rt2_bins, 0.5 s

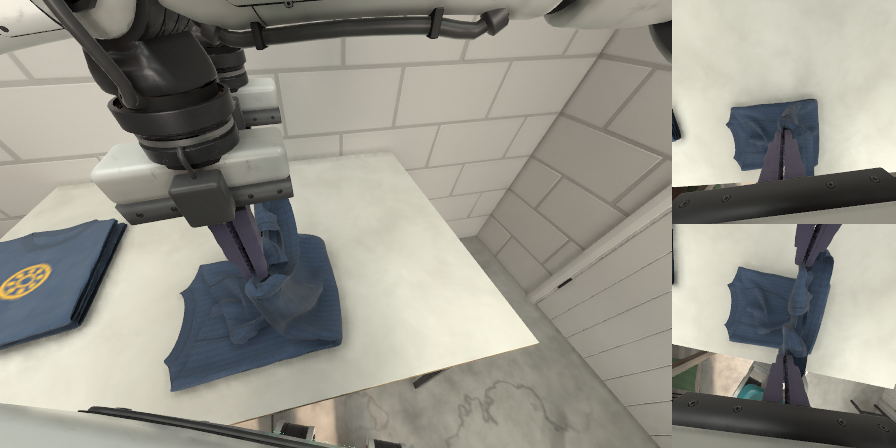R 295 138 257, 0 0 -100, 40 -91 0, 4. L 456 202 256, 0 0 -100, 40 -92 0, 4. Base. Head 8 46. Camera 150 11 503, 69 10 -72, 14 -99 0

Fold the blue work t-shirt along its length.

0 133 117 128 129 128 119 255 135 112 128 127 128 118 245 128 128 139 128 128
